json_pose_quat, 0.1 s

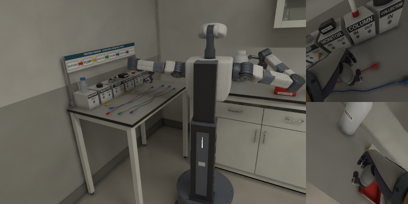R 521 -344 1063, 0 0 -100, 100 0 0, 13, tips 17 27 106, 17 67 108, 6 43 74, -10 40 66, -22 39 60. L 412 614 980, 25 -3 -97, -8 -100 1, 13, tips 18 -27 106, 17 -67 108, 7 -43 74, -10 -40 66, -21 -39 60. Base. Camera -1359 -176 1546, 86 37 -37, 37 -93 -6
{"right": {"position": [0.521, -0.344, 1.063], "rotation": [0.000, -0.707, -0.707, 0.000], "gripper": 0.013, "thumb": [0.017, 0.027, 0.106], "index": [0.017, 0.067, 0.108], "middle": [0.006, 0.043, 0.074], "ring": [-0.010, 0.040, 0.066], "little": [-0.022, 0.039, 0.060]}, "left": {"position": [0.412, 0.614, 0.980], "rotation": [0.011, 0.991, -0.041, 0.128], "gripper": 0.013, "thumb": [0.018, -0.027, 0.106], "index": [0.017, -0.067, 0.108], "middle": [0.007, -0.043, 0.074], "ring": [-0.010, -0.040, 0.066], "little": [-0.021, -0.039, 0.060]}, "base": [0.000, 0.000, 0.000]}

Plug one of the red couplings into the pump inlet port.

{"right": {"position": [0.522, -0.344, 1.063], "index": [0.017, 0.067, 0.107], "little": [-0.021, 0.039, 0.060]}, "left": {"position": [0.439, 0.605, 0.960], "rotation": [0.009, 0.989, -0.072, 0.131], "thumb": [0.018, -0.027, 0.107], "ring": [-0.010, -0.040, 0.065], "little": [-0.022, -0.039, 0.060]}}
